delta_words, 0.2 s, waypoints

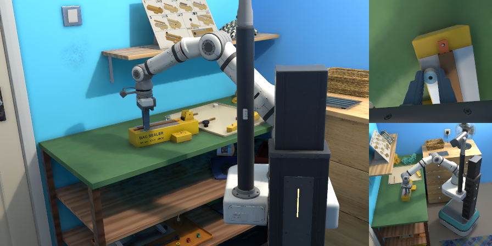R -188 532 1695, -1 100 0, -33 0 94, 20. Base. Camera 624, -1 30 95, 100 5 0

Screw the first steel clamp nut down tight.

R right 1 up 1 away 2 cw 28 tipright 1 close 20
